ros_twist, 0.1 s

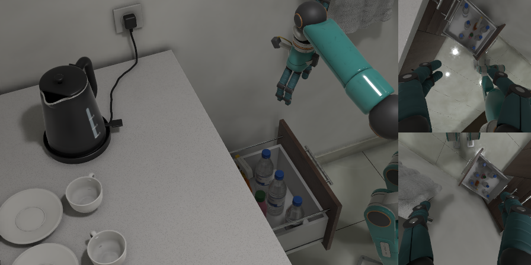R 439 -6 936, 0 0 -100, 0 100 0, 126, tips 0 -75 146, 12 74 147, -12 74 147. L 383 347 875, 7 -4 -100, -9 -100 4, 87, tips 0 54 146, 12 -51 147, -12 -51 147. Camera 3 1401 1920, 36 -56 -74, -85 -52 -2

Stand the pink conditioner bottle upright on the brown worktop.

right_twist: {linear: {x: 0.000, y: 0.000, z: 0.000}, angular: {x: 0.00, y: 0.00, z: 0.00}}
right_gripper: {position: 0.126}
right_thumb: {thumb_x: 0.000, thumb_y: 0.000, thumb_z: 0.000}
right_index: {index_x: 0.000, index_y: 0.000, index_z: 0.000}
right_middle: {middle_x: 0.000, middle_y: 0.000, middle_z: 0.000}
left_twist: {linear: {x: 0.032, y: -0.054, z: -0.226}, angular: {x: -0.07, y: -0.12, z: -0.13}}
left_gripper: {position: 0.082}
left_thumb: {thumb_x: 0.000, thumb_y: 0.070, thumb_z: 0.000}
left_index: {index_x: 0.000, index_y: 0.000, index_z: 0.000}
left_middle: {middle_x: 0.000, middle_y: 0.000, middle_z: 0.000}
